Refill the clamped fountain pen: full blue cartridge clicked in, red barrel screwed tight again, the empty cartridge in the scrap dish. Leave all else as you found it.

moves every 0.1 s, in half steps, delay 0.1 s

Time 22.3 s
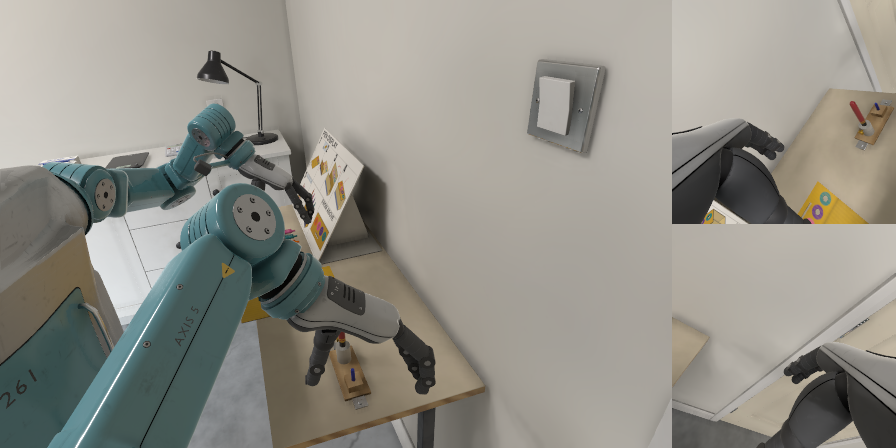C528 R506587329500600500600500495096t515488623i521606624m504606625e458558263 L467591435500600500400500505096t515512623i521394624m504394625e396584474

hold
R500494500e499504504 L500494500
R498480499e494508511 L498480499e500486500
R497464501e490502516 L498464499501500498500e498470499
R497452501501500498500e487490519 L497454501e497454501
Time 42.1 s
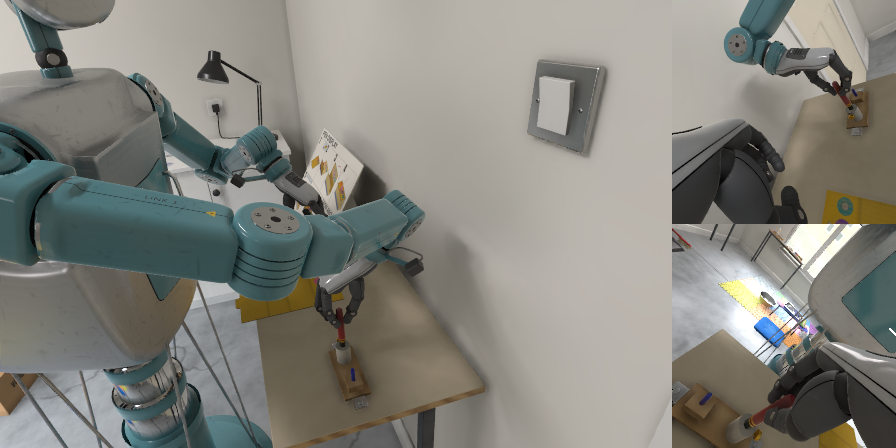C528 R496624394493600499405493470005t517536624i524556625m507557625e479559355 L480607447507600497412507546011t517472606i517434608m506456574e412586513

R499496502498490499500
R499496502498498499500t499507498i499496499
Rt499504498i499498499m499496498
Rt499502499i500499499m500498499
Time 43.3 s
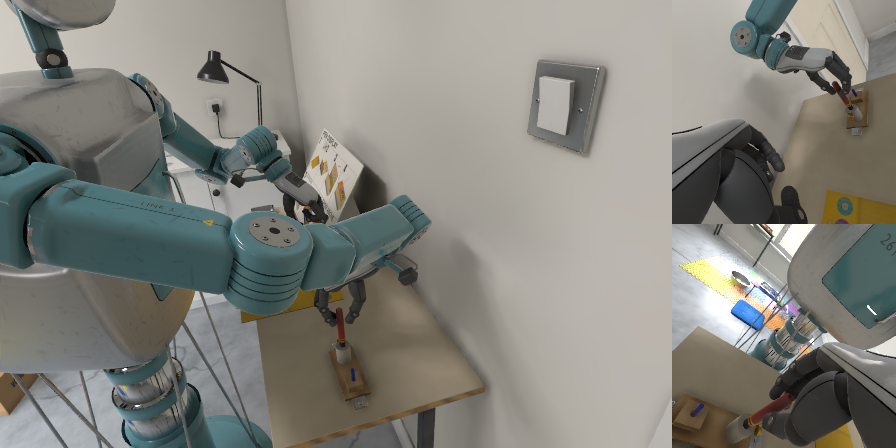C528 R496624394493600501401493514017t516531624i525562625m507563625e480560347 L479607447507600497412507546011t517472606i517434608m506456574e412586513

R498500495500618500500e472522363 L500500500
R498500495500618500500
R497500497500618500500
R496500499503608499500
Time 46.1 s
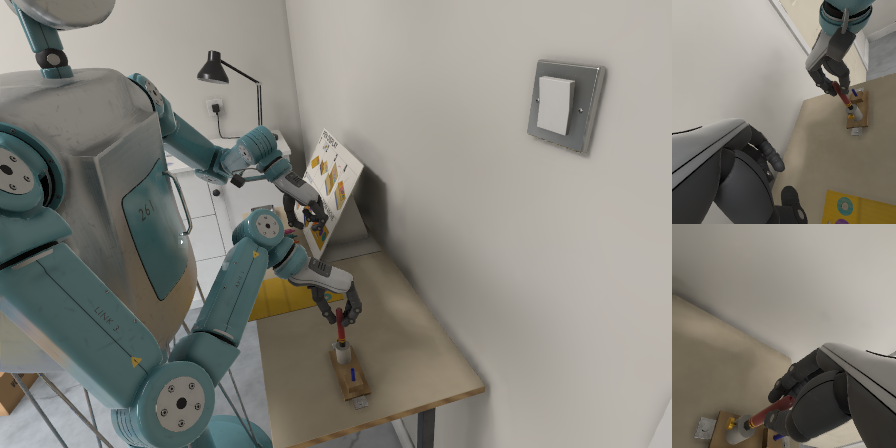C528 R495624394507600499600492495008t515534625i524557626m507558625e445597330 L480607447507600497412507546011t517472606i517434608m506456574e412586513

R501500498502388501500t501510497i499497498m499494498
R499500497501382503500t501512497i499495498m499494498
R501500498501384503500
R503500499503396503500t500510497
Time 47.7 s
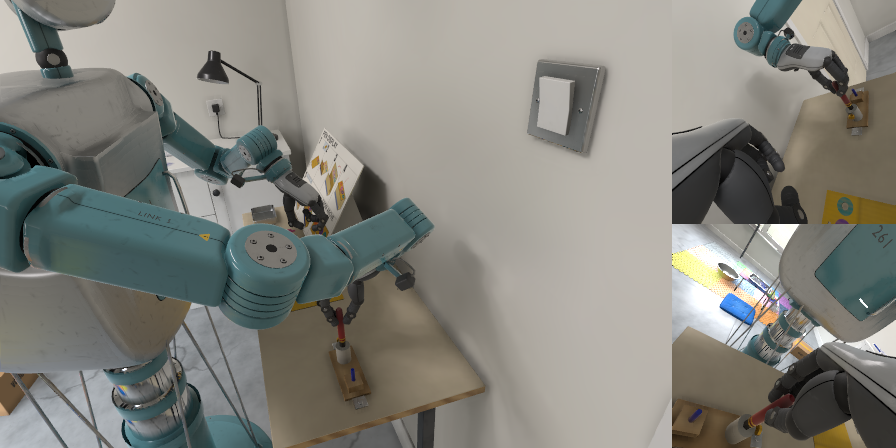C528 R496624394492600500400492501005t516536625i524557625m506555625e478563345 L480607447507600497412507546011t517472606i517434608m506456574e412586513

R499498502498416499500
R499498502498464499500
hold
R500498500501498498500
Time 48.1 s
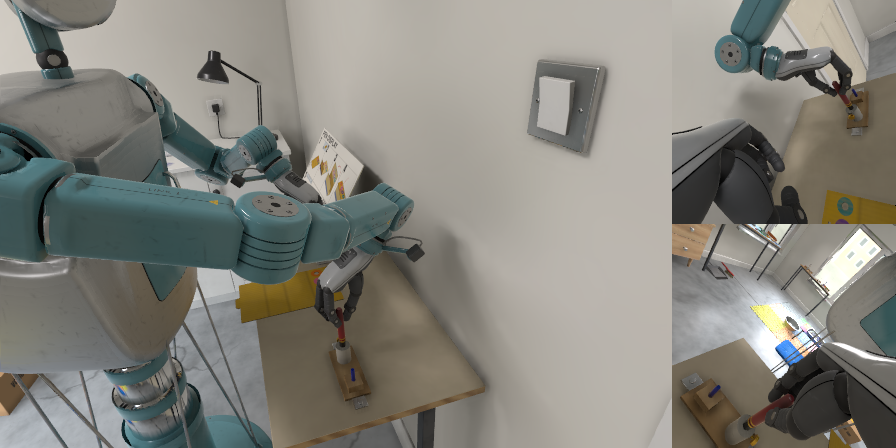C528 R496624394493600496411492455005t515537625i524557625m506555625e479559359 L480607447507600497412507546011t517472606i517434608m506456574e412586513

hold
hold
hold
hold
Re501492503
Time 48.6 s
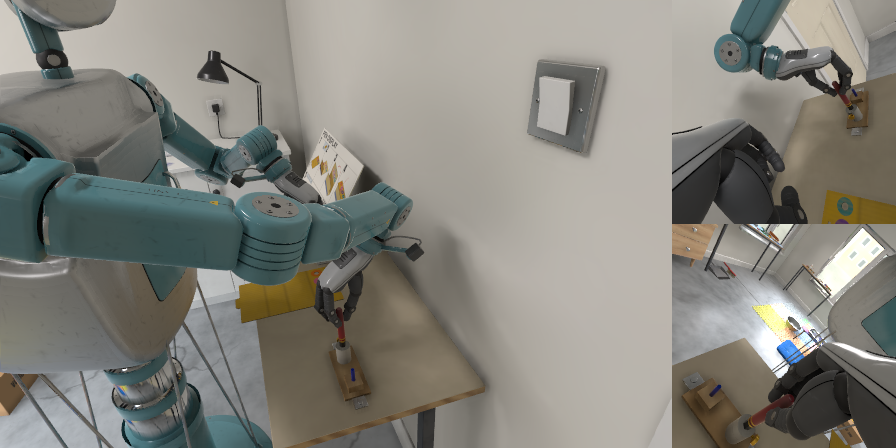C528 R496624394493600496411492454005t515537625i524557625m506555625e479559358 L480607447507600497412507546011t517472606i517434608m506456574e412586513

hold
hold
hold
Rt499509497m500496498
R498496499500502500500t500504499i499498499m500498499
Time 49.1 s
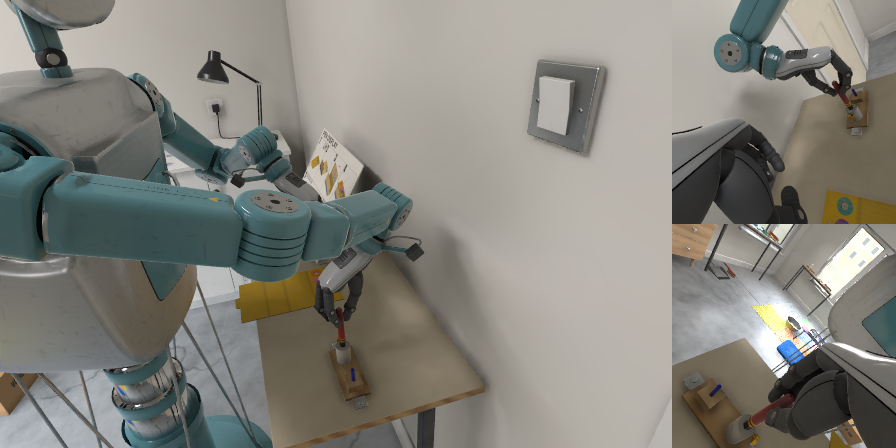C528 R496624394493600496411492454005t515537625i524557625m506555625e479558359 L480607447507600497412507546011t517472606i517434608m506456574e412586513

R498498499500508500500t500499500i500501500m500501500e506490496
R500498500500520500500t500499500e507490492
R501498498500550500500t500499500i500502500m500502500
R501500496500582500500t500498500i500502500m500502500
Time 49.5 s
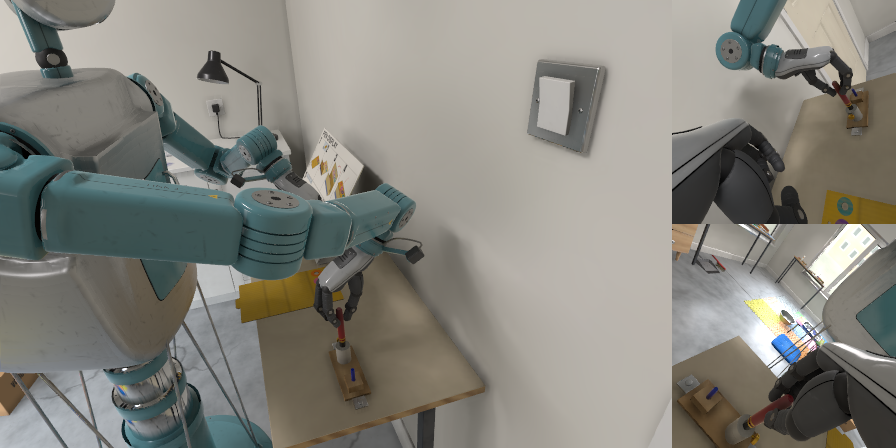C528 R496623394493600497408493461008t515535625i524558625m506557626e480556357 L480607447507600497412507546011t517472606i517434608m506456574e412586513

R499500496500602500500t500496500i500504500m500504500e504516404
R499500496500612500500t500495500i500506500m500506500
R499500497500618500500i500504500
R499500497500618500500
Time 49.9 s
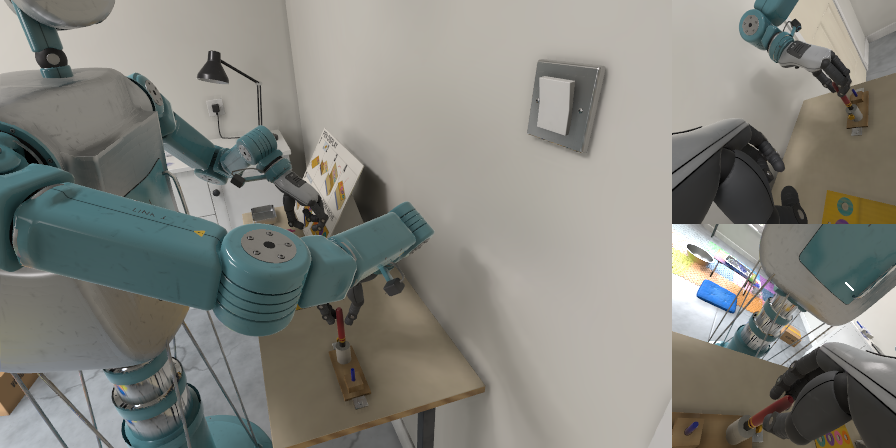C528 R496623394494600502409493540017t515531625i524563625m506562625e480560338 L480607447507600497412507546011t517472606i517434608m506456574e412586513

R499500497500618500500
R497500497503616499500
R497500497503604499500e459494405
R496500499501592498500
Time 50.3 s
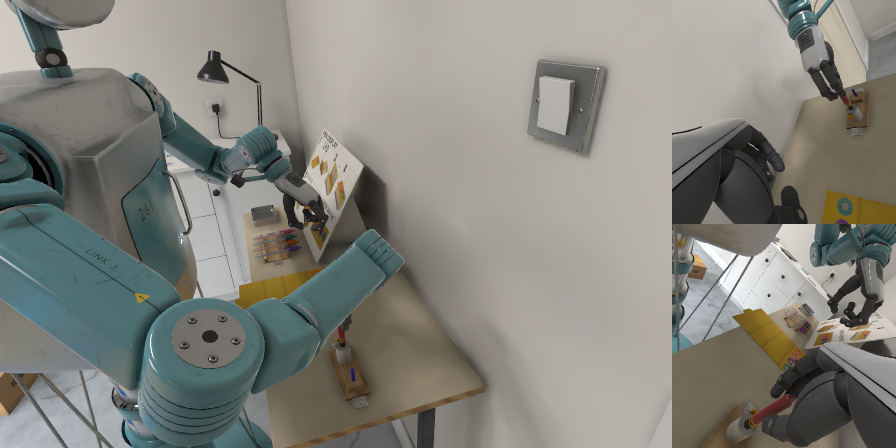C528 R496623393498600506471494596020t515529625i524564625m506564626e471563312 L479607447507600497412507546011t517472606i517434608m506456574e411586513

R496500501501584498500e459520454
R494500504502584501500e442564473
R497502501502586501500e434584494
R500502500501596498500
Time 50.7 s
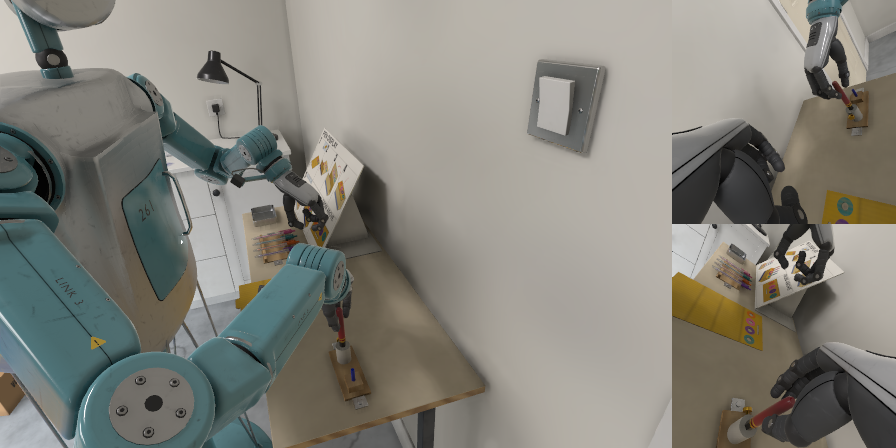C528 R495623393502600506534494594020t515529625i524564625m506564626e462568302 L479607447507600497412507546011t517472606i517434608m506456574e412586513

R499500502499608497500
R501498503499616497500
R501498503499620497500
R501500503499620497500
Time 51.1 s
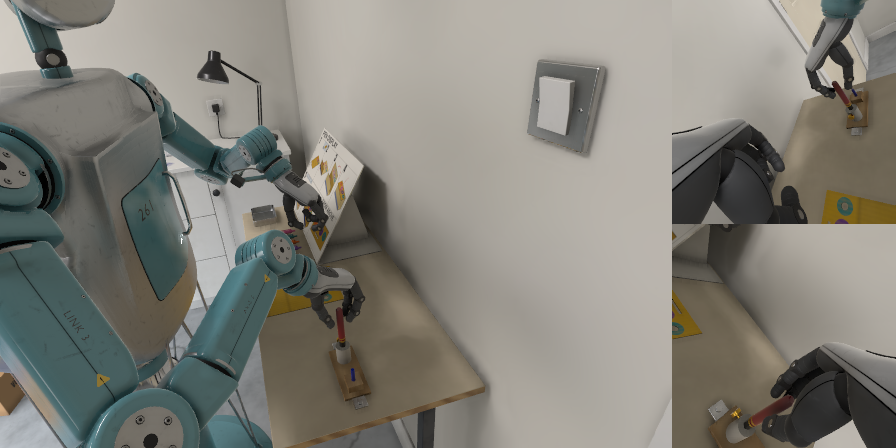C528 R495623394506600503591493541020t515529625i524564625m506564626e451586309 L479607447507600497412507546011t517472606i517434608m506456574e412586513

R499502504498620499500
R497500503498592499500e488530610
R495500502498544499500
R498502499497512501500
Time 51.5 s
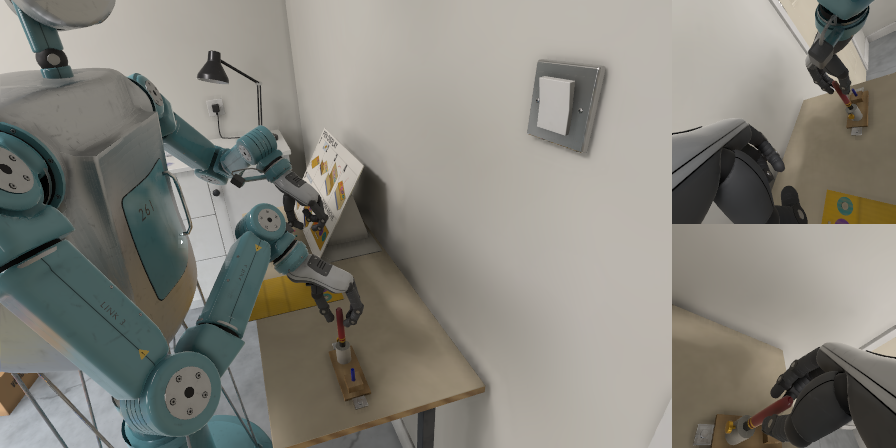C528 R495623394507600498595492469020t515529625i524564625m506564626e446598334 L479607448507600497412507546011t517472606i517434608m506456574e412586513

R498502499
hold
Rt500508500i500495500m500495500
R501502503498498499500
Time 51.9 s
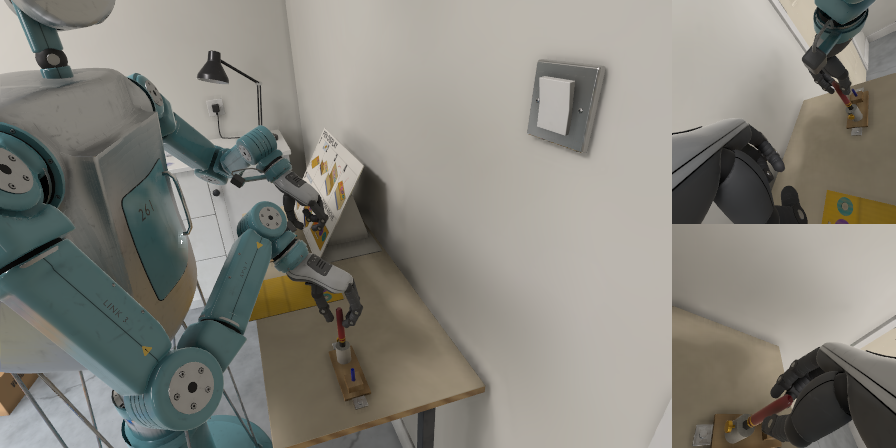C528 R495623394507600497594493467020t515529625i524564625m506564626e446598336 L480607447507600497412507546011t517472606i517434608m506456574e412586513

R501504503498496499500i500495500m500494500
R499502502500494500500t500507500i500495500m500494500
R500500500500492500500t500501499i500495500m500494500
R500500500500490500500i500495500m500500499
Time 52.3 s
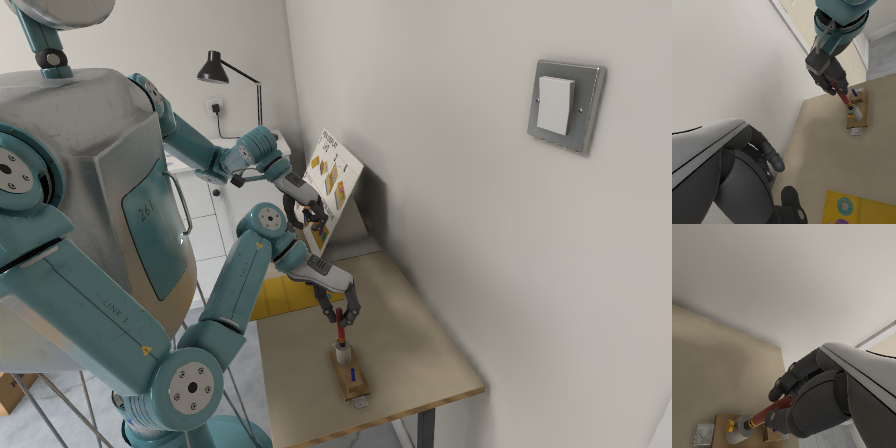C528 R495623394507600497595492471007t515536626i524558626m506558626e446598336 L479607447507600497412507546011t517472606i517434608m506456574e412586513

R500502500500470500500t500505499i499499500m500497499
R501502498502436501500t501511498i499498499m500496498
R501500496501408503500t501515496i499497498m500493497e517462393
R501500496499392502500t501516495i499496498m500493497
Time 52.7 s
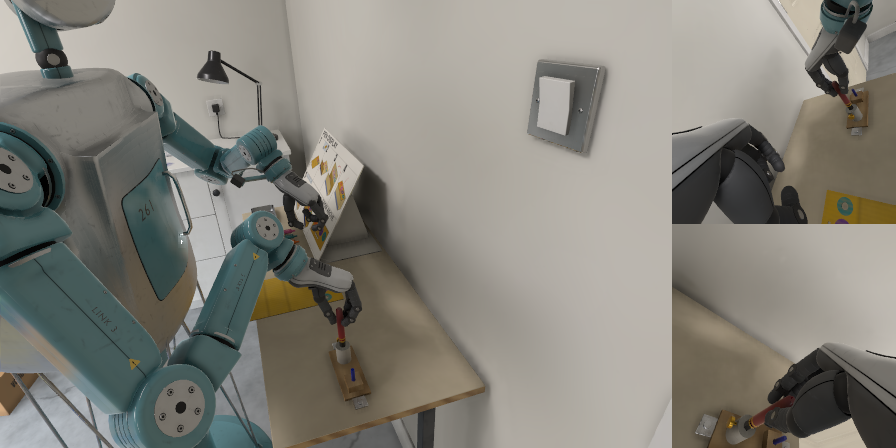C528 R495623394507600500600493504005t515536625i524556626m506557626e447596327 L479607447507600497412507546011t517472606i517434608m506456574e412586513

R501500498500386500500i499495498e532424391
R501500498501382503500
R503500499503388503500
R503500499503402503500
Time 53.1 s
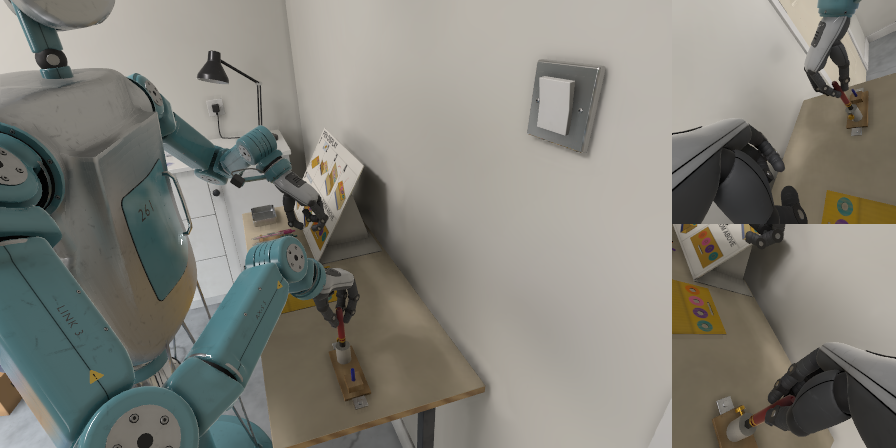C528 R495624394505600503570494571004t516538625i524556625m507557626e454581305 L479607447507600497412507546011t517472606i517434608m506456574e412586513

R504500499501412503500
R504500501501414503500
R504500501502412501500
R503500503502408501500
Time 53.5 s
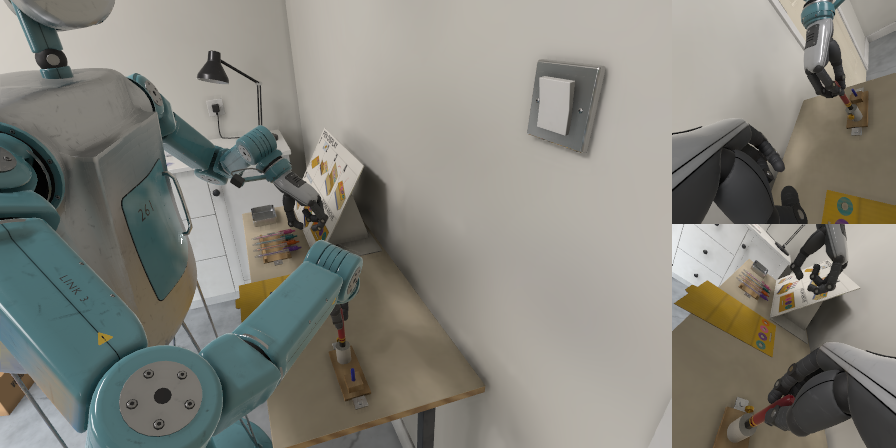C528 R496624393500600506501494600004t516538625i524556625m507557626e463568303 L479607447507600497412507546011t517472606i517434608m506456574e412586513

R503500503501398503500
R502498505499388502500
R502498505499382502500
R500498506499380502500
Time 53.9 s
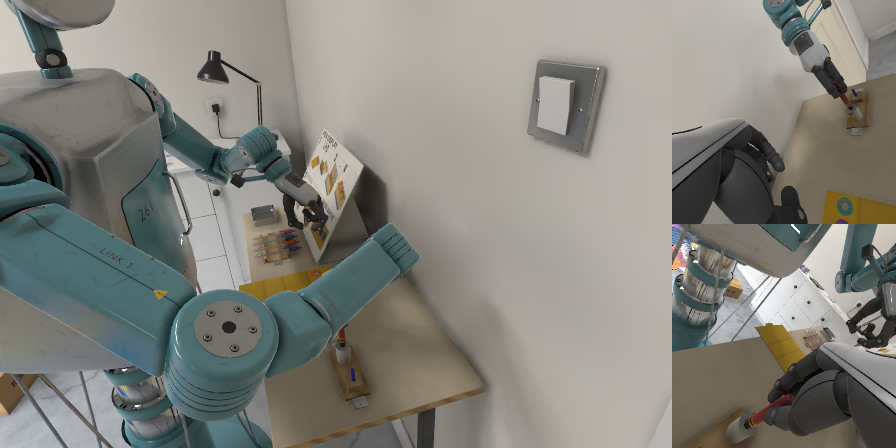C528 R496624393495600505431493572004t516538625i524556625m507557626e473567319 L479607447507600497412507546011t517472606i517434608m506456574e412586513

R500498506499380502500t498514495
R498498506500380500500
R495498507498380499500e505464616
R496498505497392501500e501462594
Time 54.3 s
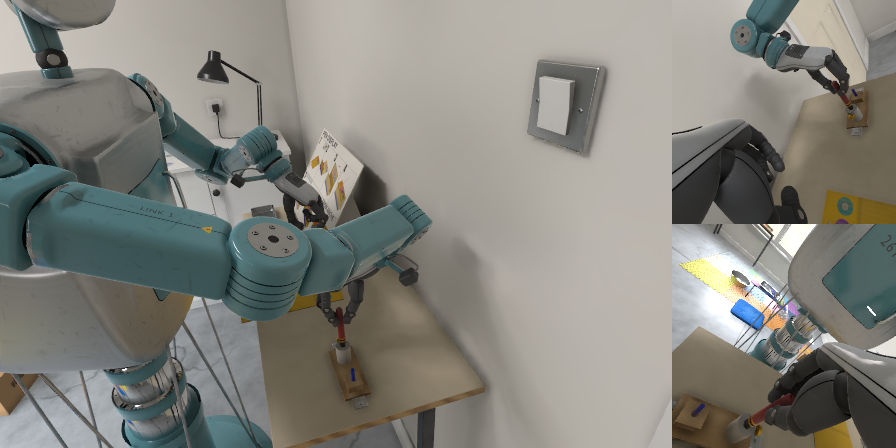C528 R496624394493600500401493493004t516538625i524556625m507557626e479562347 L480607447507600497412507546011t517472606i517434608m506456574e412586513

R497498503497434501500
hold
R497498501
R497498501498498499500
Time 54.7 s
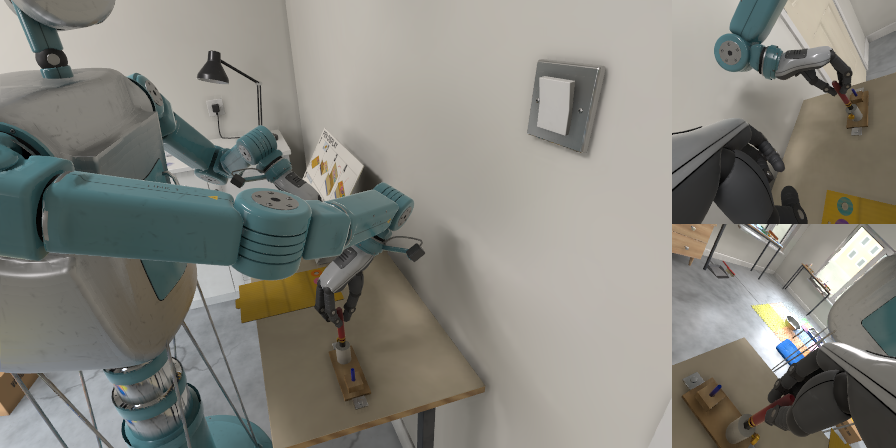C528 R496623394493600497411492455004t516538625i524556625m507557626e479557358 L480607447507600497412507546011t517472606i517434608m506456574e412586513

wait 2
Rt499510497i499497499m499495498
R497498501500502500500t500503499i500499499m500498499
R497498501500508500500t500499500i500501500m500501500
R497500501499518502500t500499500i500501500m500502500
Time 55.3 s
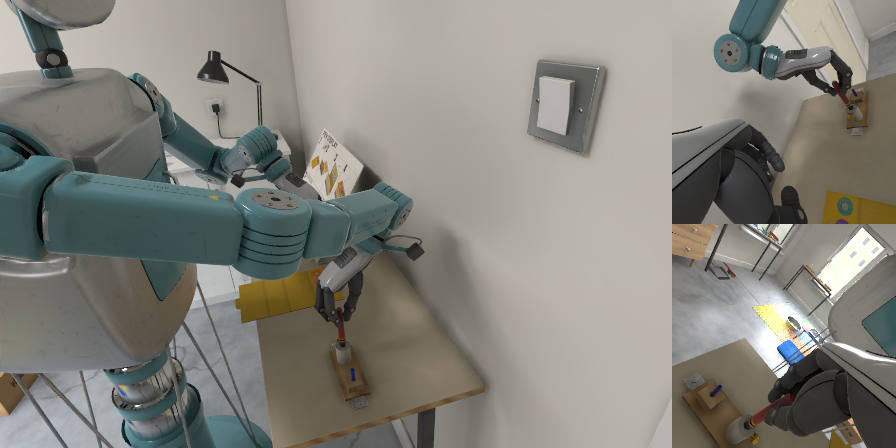C528 R496623394494600496411493455005t516537625i524557625m506558626e479557358 L480607447507600497412507546011t517472606i517434608m506456574e412586513

R500500500500550500500t500499500i500502500m500502500
R501500498498582499500t500498500i500503500m500503500
R499500496500604500500t499493499i500506500m500506500e504518404
R499500496500614500500t499492499i499508500m500505499
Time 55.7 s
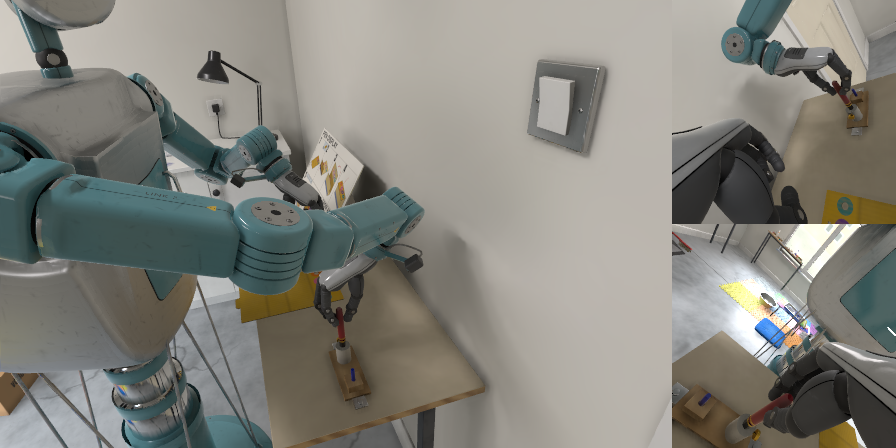C528 R496623394493600498401493489010t516535625i525559625m507560626e480559352 L480607447507600497412507546011t517472606i517434608m506456574e412586513

R499500496500616500500t499494499i499504500m500503499
R499500496501616498500t500498500e470520364
R499500497501618498500t500501500i500498500
R497500497500616500500
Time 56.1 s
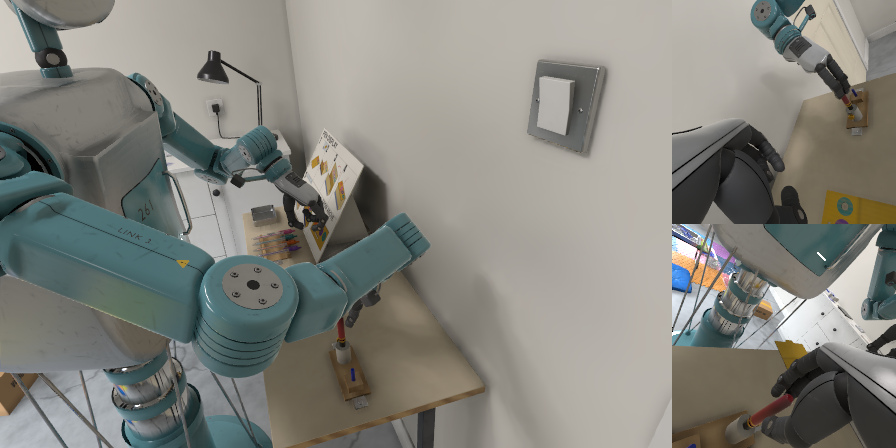C528 R496623394494600503420493559022t515528624i524566625m507565625e476564325 L480607447507600497412507546011t517472606i517434608m506456574e411586513

R497500497500606500500i500499500e459494407
R496502499501594498500
R493502502503586499500e455526452
R493500502503586499500e437568474
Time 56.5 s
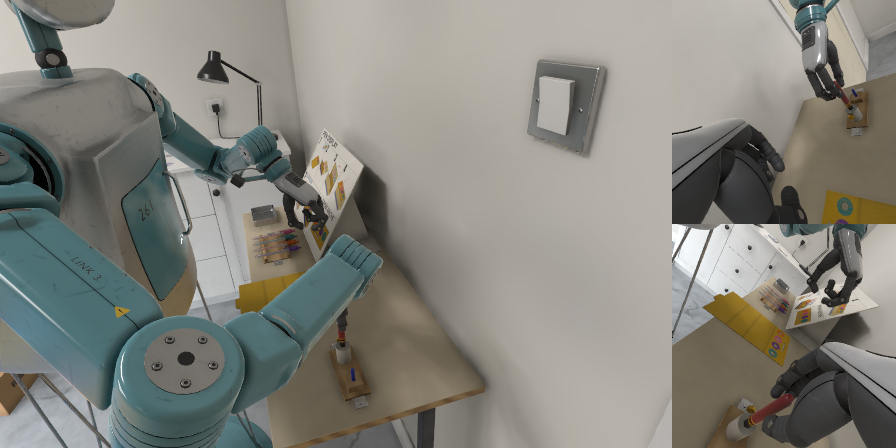C528 R496623393500600505497495600020t515529625i524564625m507565625e467563305 L479607447507600497412507546011t517472606i517434608m506456574e412586513

R497500501501590498500e436578494
R499500502501600498500
R501500503501612498500
R504500501499618497500
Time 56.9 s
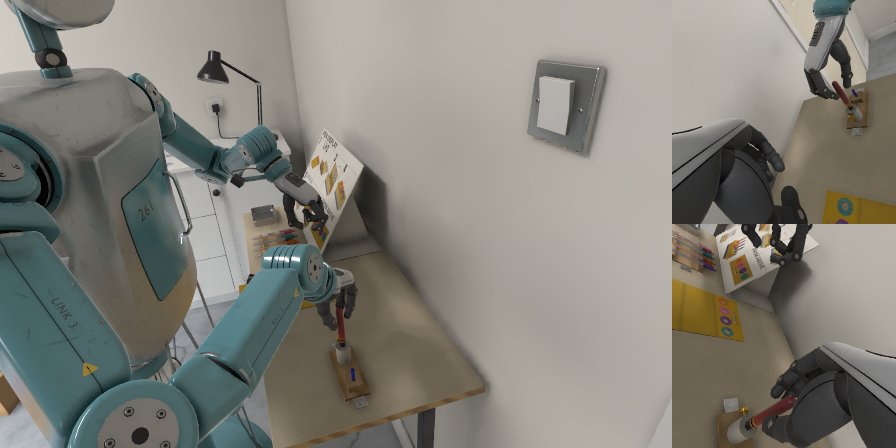C528 R495623394504600505560494580020t515529625i524564625m507565625e455578303 L479607447507600497412507546011t517472606i517434608m506456574e412586513

R501500503499620497500
R499500504498620499500e477566625
R499500504498618499500
R497500503496584499500
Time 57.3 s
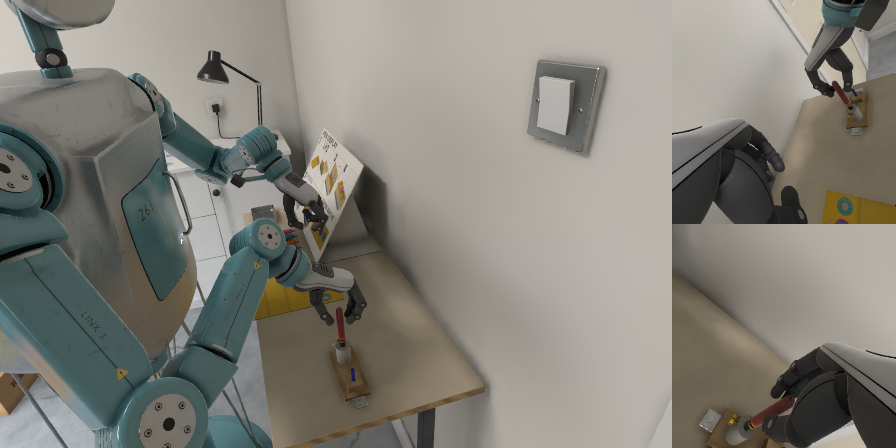C528 R496623394507600501600493505020t515529625i524564625m507565625e447594324 L479607447507600497412507546011t517472606i517434608m506456574e412586513

R495500502496536499500
hold
hold
hold
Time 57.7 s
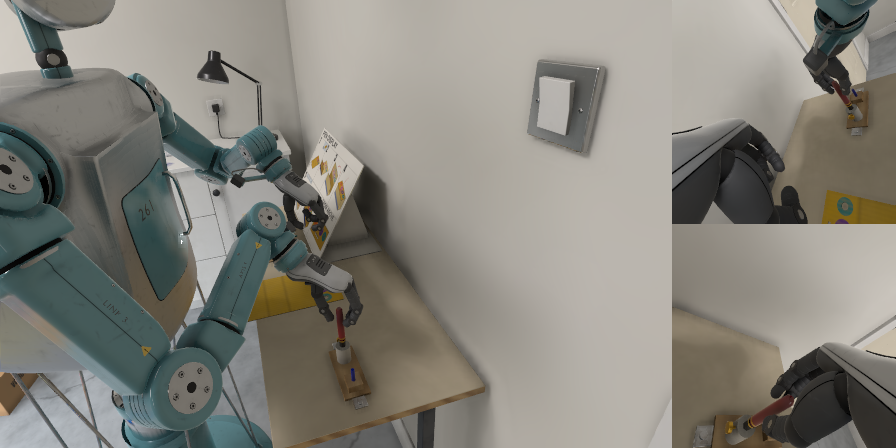C528 R495623394508600497594492467020t515529625i524564625m507565625e446598337 L480607447507600497412507546011t517472606i517434608m506456574e412586513

R499500502499500502500
R500500500t500504500i500496500m500496500
R501502498499498502500t500506500i500495500m500495500
Ri500495500m500495500
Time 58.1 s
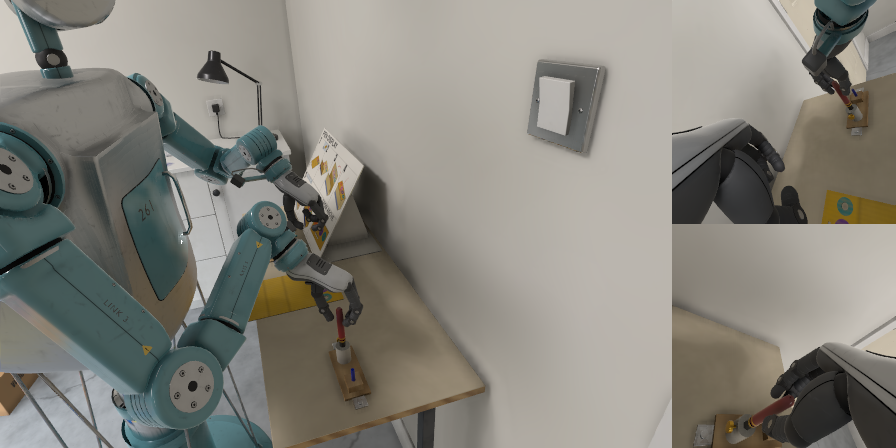C528 R495623394507600497594492468020t515529625i524564625m507565625e446598337 L479607447507600497412507546011t517472606i517434608m506456574e412586513

R503502499502496501500t500505500i500494500m500495500
R502500501502494501500t500505500i500494500m500495500
R500500500500490500500t500501500i500494500m500495500
R498500499500478500500t500503499i500498499m500499499
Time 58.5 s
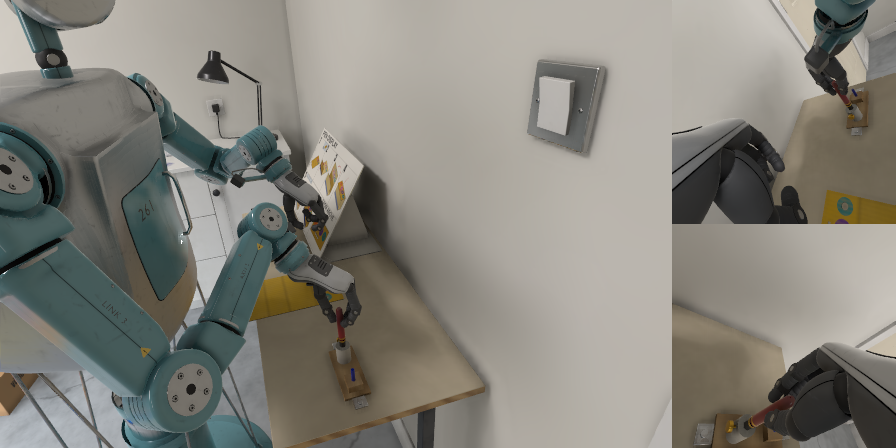C528 R495623394506600498595493470008t515535625i524557626m507558626e446598336 L479607447507600497412507546011t517472606i517434608m506456574e412586513

R499500497500446500500t501507497i499497498m500497498e511484434
R501502498502416501500t501512496i499496498m499496497
R501500498502396501500m499495497
R501500496502386501500e527428387
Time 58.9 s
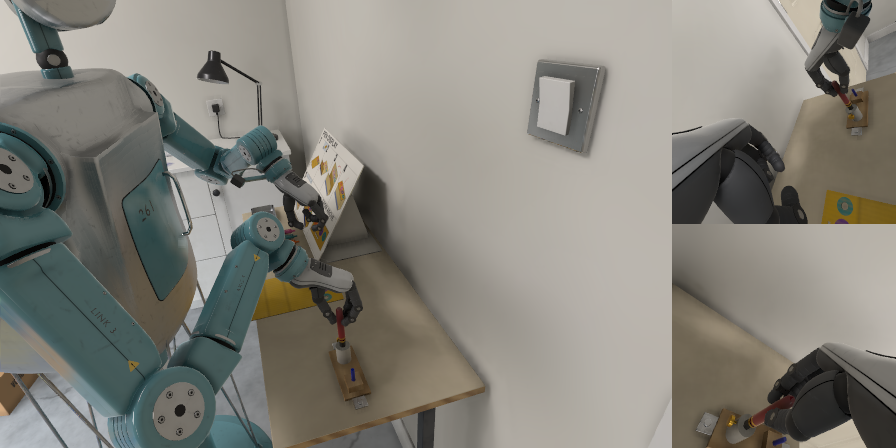C528 R495624394507600500599493508005t516536624i524556625m507557625e448594323 L479607447507600497412507546011t517472606i517434608m506456574e412586513

R501500496502382501500m500496498
R501500498501386503500t500510497i498496498
R503500499503398503500
R504498499503408503500
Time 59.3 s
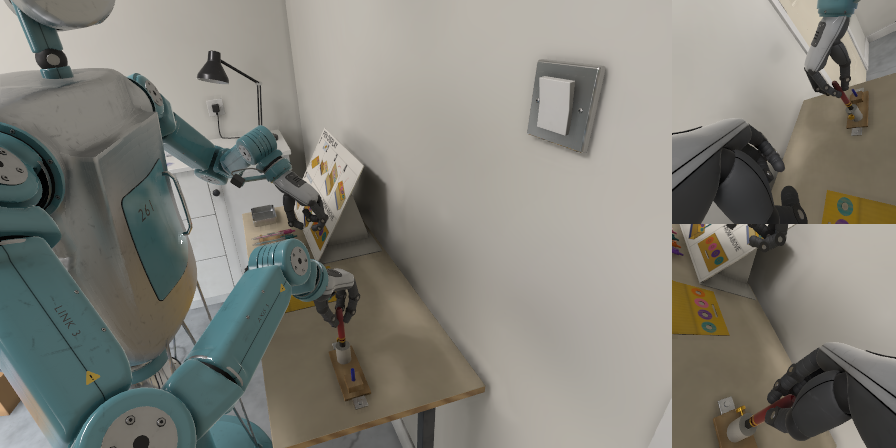C528 R495624393504600504559494580004t516537624i524555625m506557625e455578303 L480607447507600497412507546011t517472606i517434608m506456574e412586513

R504498499502412501500
R504498499502412501500
R504498501502410501500
R503498503502398501500
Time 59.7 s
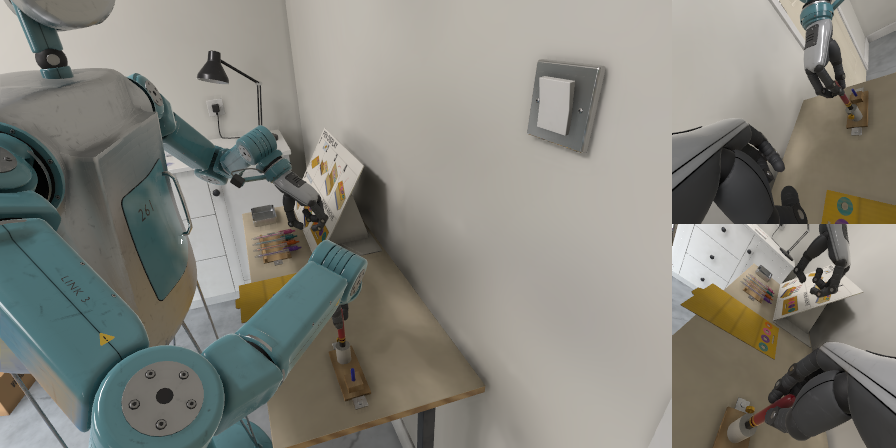C528 R496624393499600506497494600005t516537624i524556625m506557625e464568305 L479607447507600497412507546011t517472606i517434608m506456574e412586513

R503498503502388501500t499509497i499494498
R502498505501382503500
R502498505499380502500
R501498504500380500500
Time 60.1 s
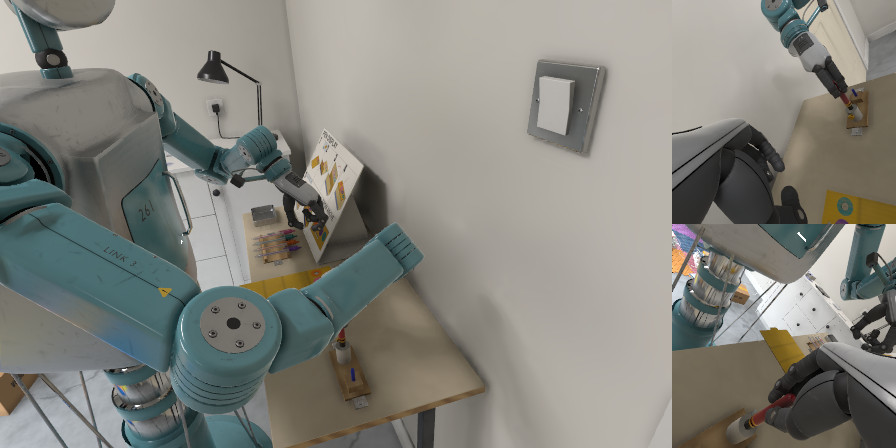C528 R496624393494600505426492567005t516537624i524556625m506557625e474567325 L479607447507600497412507546011t517472606i517434608m506456574e412586513

R500498506500380500500
R498498506500380500500e508460622
R498496506498386499500t498509497
R499496504498426499500
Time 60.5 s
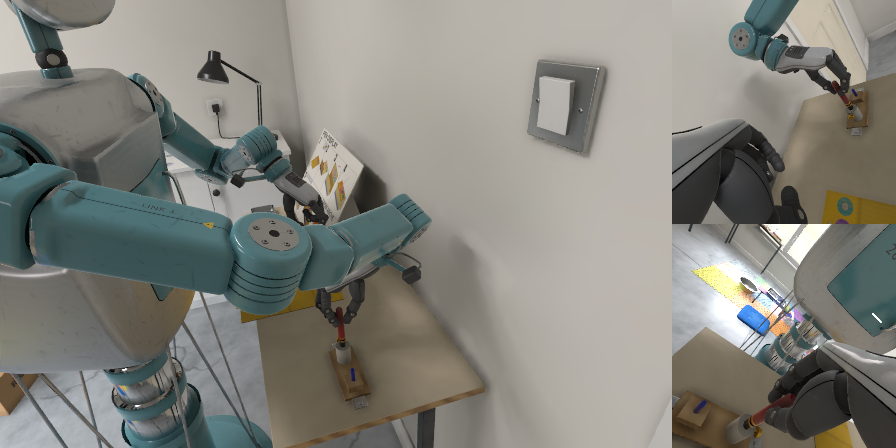C528 R496624394492600500401492486005t516537624i524556625m506557625e479560352 L480607447507600497412507546011t517472606i517434608m506456574e412586513

R497498503497470501500
R497498501
hold
Rt498507498i499496499m500496499
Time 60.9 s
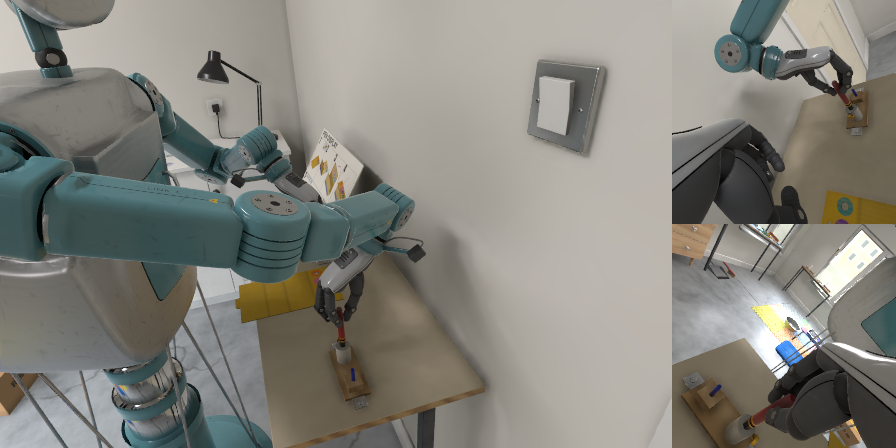C528 R496623394492600497412492454005t516537624i524556625m506557625e479558359 L480607447507600497412507546011t517472606i517434608m506456574e412586513

Rt499503499i500498499m500498499
R497498501498502499500t500499500i500501500m500501500
R497498501498508499500
R499498502500516500500t500499500i500502500m500502500e505494491
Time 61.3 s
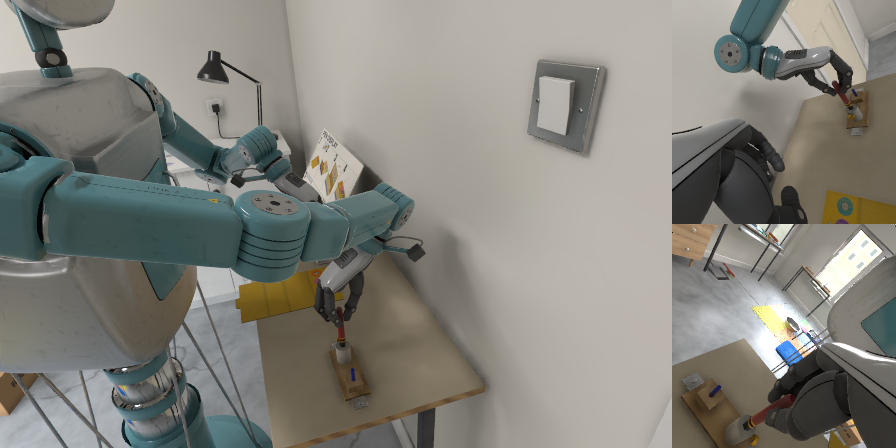C528 R496623394492600496411491455006t516536624i524557625m506558625e478558359 L480607447507600497412507546011t517472606i517434608m506456574e411586513

R500500500500546500500t500498500i500502500m500503500
R501500498500580500500t500495500i500506500m500506500
R501500496500602500500t499494500i499506500m500504500
R499500496498612499500t499496500e495522382
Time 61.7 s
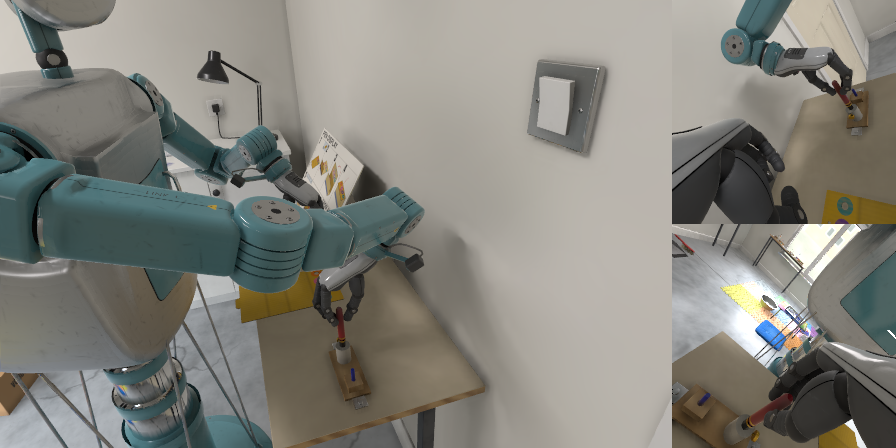C528 R496623394492600499401492487012t516533625i524560626m506561625e480559352 L479607447507600497412507546011t517472606i517434608m506456574e412586513

R499500496498616499500i500502500m500501500
R499500496500616500500
R499502496500616500500e459516369
R499502497501614498500
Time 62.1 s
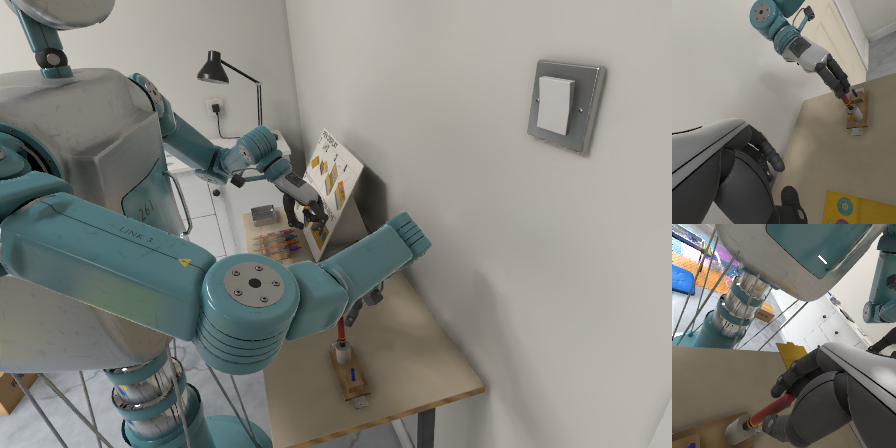C528 R496623394494600504425493566020t515530625i524565626m506564625e476564326 L480607447507600497412507546011t517472606i517434608m506456574e412586513

R496500499501604498500
R496500499500594500500
R496502499500588500500e461510448
R495500502502584501500e447546469
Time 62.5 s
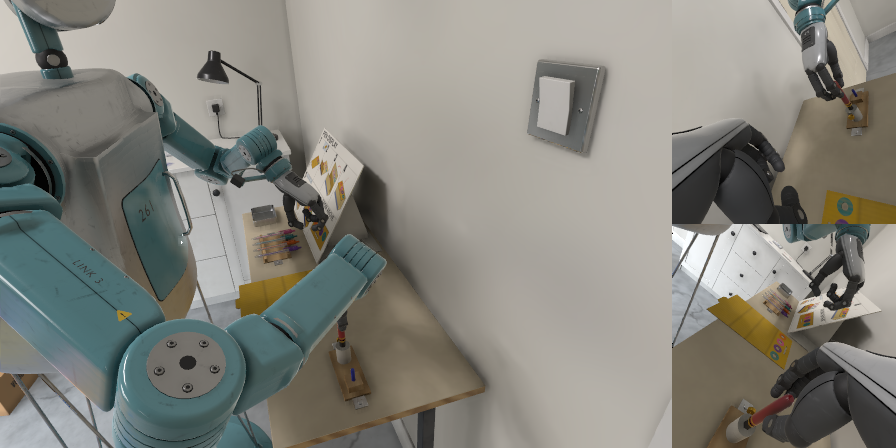C528 R496623393499600506493494600020t515530625i524564626m506564625e467565306 L479607447507600497412507546011t517472606i517434608m506456574e412586513

R495498502502586501500e438572489
R498502499498592499500
R502500501499602497500
R504498501501590498500
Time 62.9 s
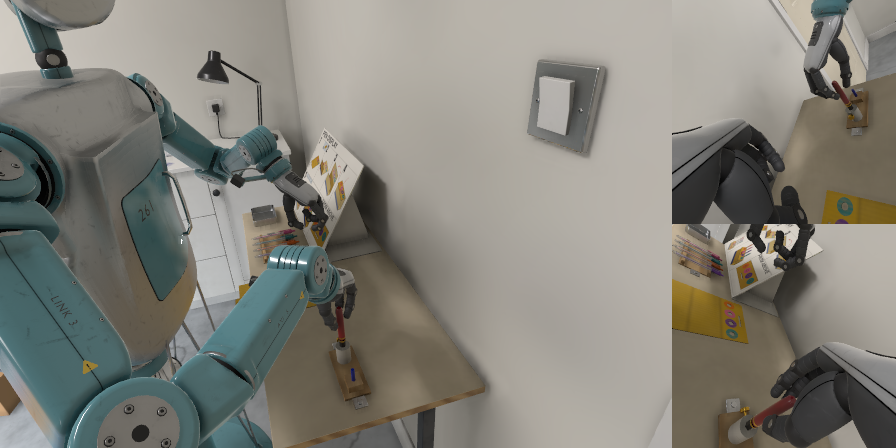C528 R495623394502600505555494584020t515530625i524564626m506564625e456577303 L479607447507600497412507546011t517472606i517434608m506456574e412586513

R502498501501550498500
hold
R501502498498502499500
hold
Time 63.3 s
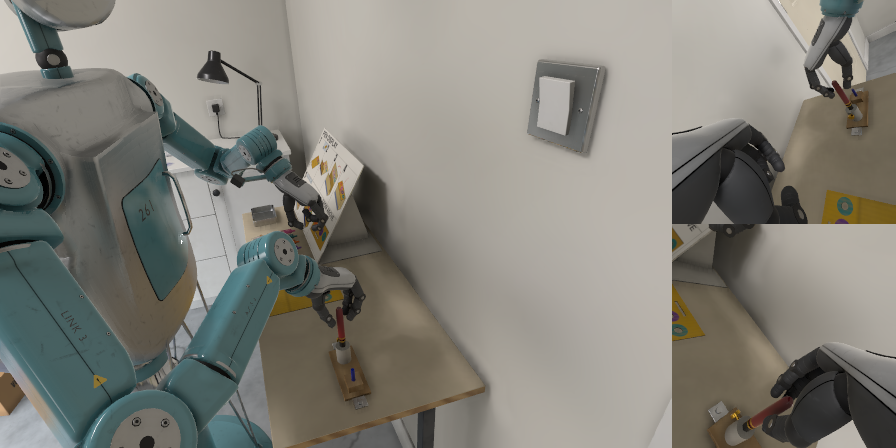C528 R496623394506600505584493554020t515530625i524564626m506564625e451585308 L479607447507600497412507546011t517472606i517434608m506456574e412586513

Rt500506500i500494500m500495500
R497502501498498499500
R498504499t500506500i500494500m500495500
R498502499498496499500t500505500i500494500m500495500
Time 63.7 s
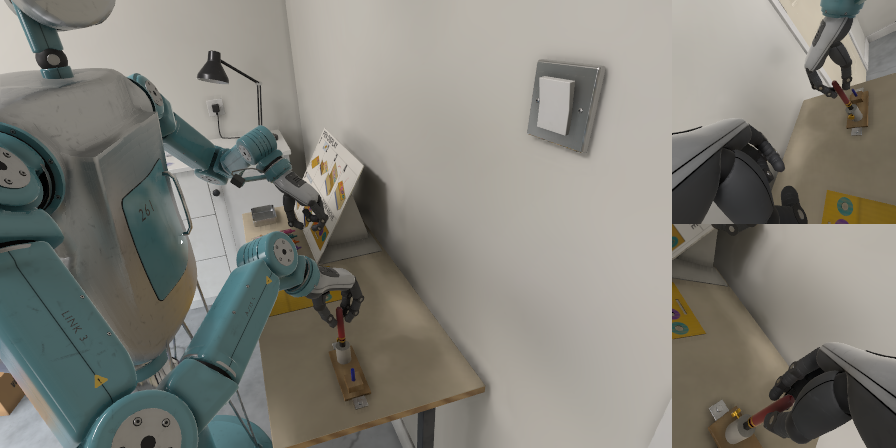C528 R495623394506600504583493555011t515534625i524560626m506560625e451585308 L480607447507600497412507546011t517472606i517434608m506456574e412586513

R500500500500492500500t500503500i500494500m500495500
R500500500500490500500t500501500i499498500m500499500
R501502498500472500500t501505498i499498499m500499499
R501502498499440502500t501508497i499498498m500498498
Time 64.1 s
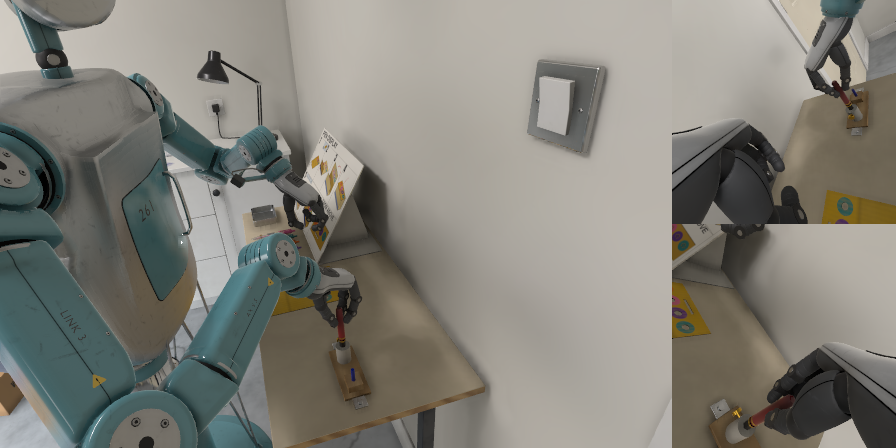C528 R495623394506600504579493561007t515535625i524557626m506558626e451584307 L480607447507600497412507546011t517472606i517434608m506456574e412586513

R501502498499416502500i499497498
R501500498501410503500t500508498i499495498m500496498
R503500499501412503500t500507498m500496499
R502500501501412503500
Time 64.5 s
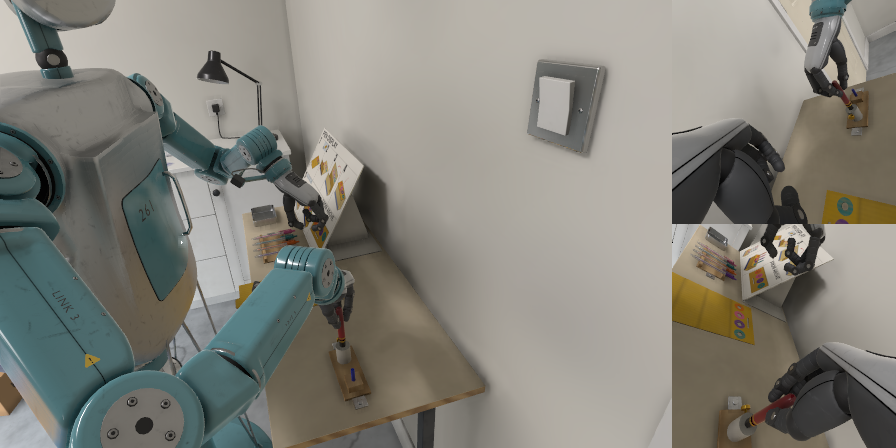C528 R495624393503600505538494592006t515537624i524557625m506558625e458573302 L480607447507600497412507546011t517472606i517434608m506456574e412586513

R502498501502410501500
R502498501502406501500
R501498503501396503500
R501498503499386502500
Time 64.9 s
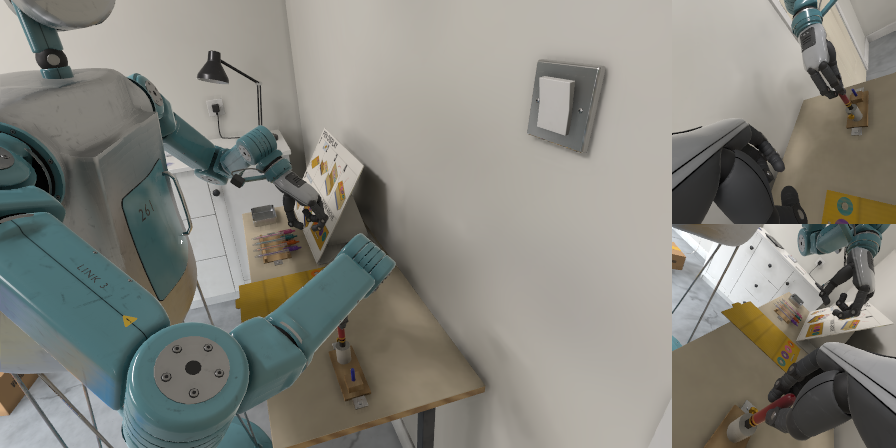C528 R496624393497600506464494593005t515537624i524557626m506557625e467568310 L479607447507600497412507546011t517472606i517434608m506456574e412586513

R501498503500382500500
R501498504500382500500
R499496504499384502500
R499496504499384502500e514466624
